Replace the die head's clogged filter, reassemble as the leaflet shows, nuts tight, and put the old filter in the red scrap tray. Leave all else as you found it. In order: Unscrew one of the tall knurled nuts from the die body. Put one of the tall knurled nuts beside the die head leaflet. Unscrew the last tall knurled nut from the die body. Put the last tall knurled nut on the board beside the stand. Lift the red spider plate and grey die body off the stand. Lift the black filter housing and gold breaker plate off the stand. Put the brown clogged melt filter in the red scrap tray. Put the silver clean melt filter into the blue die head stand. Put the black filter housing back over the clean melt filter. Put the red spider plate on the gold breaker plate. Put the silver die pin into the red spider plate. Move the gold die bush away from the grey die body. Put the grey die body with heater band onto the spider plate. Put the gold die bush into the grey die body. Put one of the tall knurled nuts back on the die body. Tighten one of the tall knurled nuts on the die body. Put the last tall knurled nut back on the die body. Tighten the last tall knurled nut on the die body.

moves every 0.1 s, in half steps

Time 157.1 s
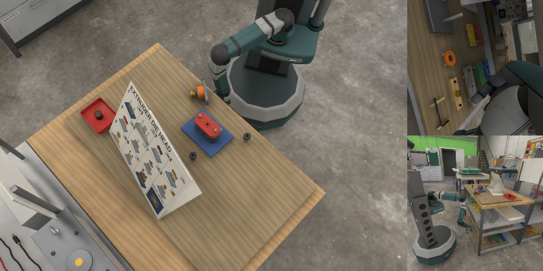C567 R502970481456587522456500410030t515516624i515577625m506544574e525834491

R500540500e500540500
R500548500e500550500
R500554500e500554500
R500552500e500552500
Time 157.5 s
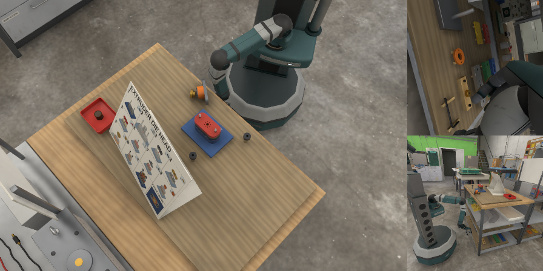C567 R502981481456587522456500410030t515516624i515577625m506544574e525844491

R500546500e500548500
R500546500e500546500
R500544500e500546500
R500544500e500544500
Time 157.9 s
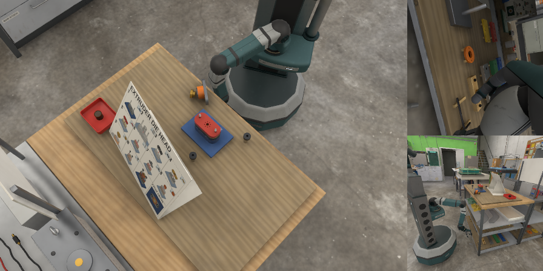C567 R502991481456587522456500410030t515516624i515577625m506544574e525854491

R500542500e500544500
R500542500e500544500
R500542500e500544500
R500542500e500544500
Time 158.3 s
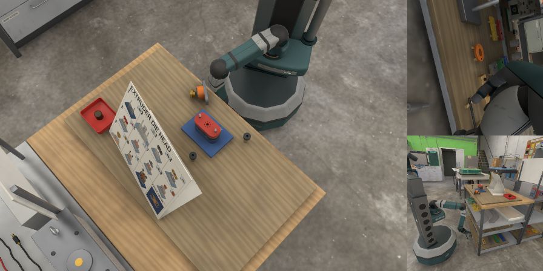C567 R502999481456587522456500410030t515516624i515577625m506544574e525863491

R502544501e500544500
R500542500e500544500
R500540500e500542500
R500532500e500532497
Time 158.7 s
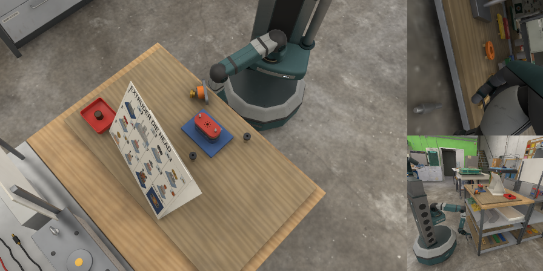C567 R502999481456587522456500410030t515516624i515577625m506544574e525872491

R500520500e498520499
hold
hold
hold
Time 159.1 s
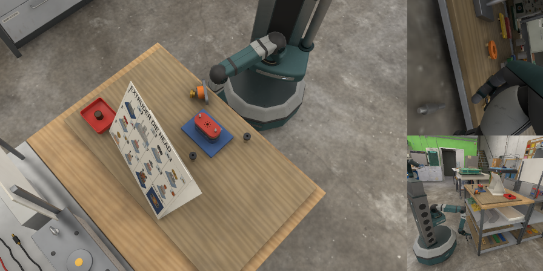C567 R502999481456587522456500410030t515516624i515577625m506544574e525874491

hold
hold
R498516499502496504500
R498534496503492508500
R497552495505488512500
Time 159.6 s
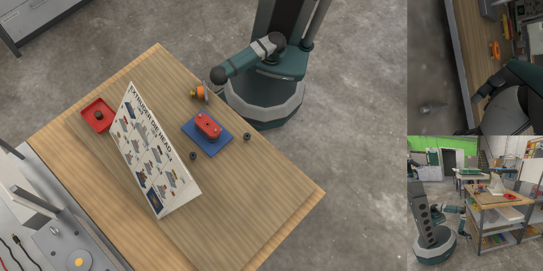C567 R502999480453586522458500409030t515516624i515577625m506544574e526879491

R495560493505486515500
R495560493504488514500
R498552493504490511500
R500542494502494507500
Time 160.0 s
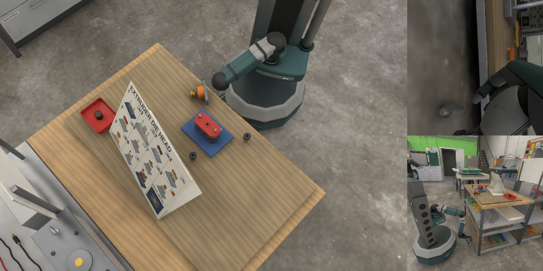C567 R500999479443580521466500406030t515516624i515577625m506544574e529893492

R500530497
R501524498
R501520498
R501512498
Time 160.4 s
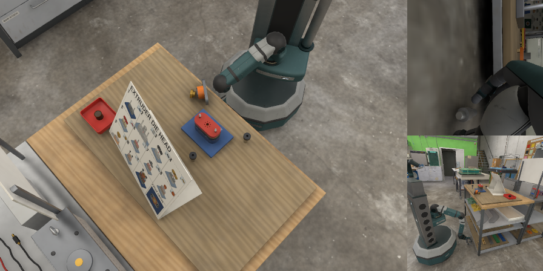C567 R500999479442579520467500406030t515516624i515577625m506544574e531899493

R500504500
hold
hold
Rt500505500i500495500
hold
